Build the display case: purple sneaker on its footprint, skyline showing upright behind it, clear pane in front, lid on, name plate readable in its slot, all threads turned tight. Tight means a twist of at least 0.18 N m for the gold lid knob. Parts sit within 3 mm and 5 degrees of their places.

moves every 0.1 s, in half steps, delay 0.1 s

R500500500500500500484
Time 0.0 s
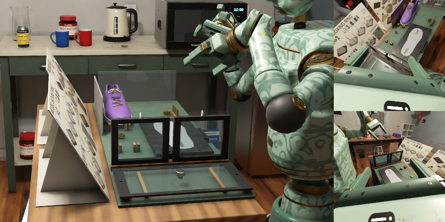C517 R542576736472517406407471523110e580636781 L524580627436563545574535557110e571588545

R483508506502502492500
R456520516508506479500
R428530532517514455500
R411538550525526430500
R407540562531538420500e494390579
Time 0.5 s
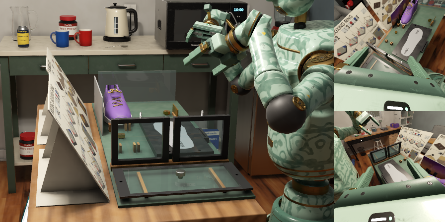C517 R531580741471531410404491527094e580630787 L524580627436563545574535557110e571588545

R411538565532548419500e487380567 L502498499
R415534557531554425500e481382549
R420532549532560433500e467394527
R420530542533568440500e444418501
R418528534535576446500e427438481
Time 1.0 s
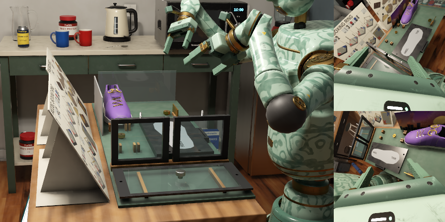C517 R508590755473574439438535570094e576601802 L524580627436563544574535557110e571588545

R417526525534580453500e420444469
R417524514537584461500e423440463
R416524505538590470500e427428458
R418520497540592480500e428426448
R420520488541592491500e427426435
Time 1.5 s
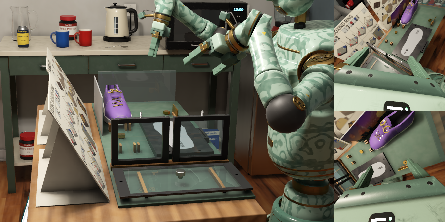C517 R486598759478596486518518597094e556584794 L524580627436563544574535557110e571588545

R420518477542592500500e425428417
R419518468544590510500e425434398
R420520458546588521500e425444375
R424530457545582527500e431464357
R432546462541570531500e440496354
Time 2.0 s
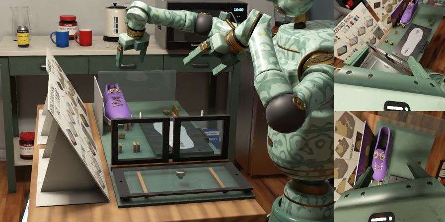C517 R463605751486589544588491546094e533565762 L524580627436563544574535557110e571588546

R448558473532552529500e457522376
R470560486520530521500e477530425
R488548496509512511500e489524467
R496528500e495512489
R499510498
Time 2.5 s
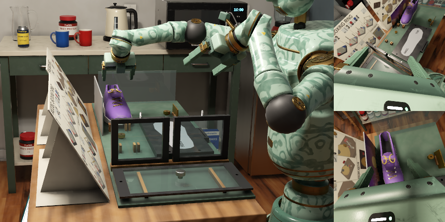C517 R455618748488578562598499520094e527570743 L524580627436563545574535557110e571588546

hold
hold
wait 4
R503496501
hold
hold
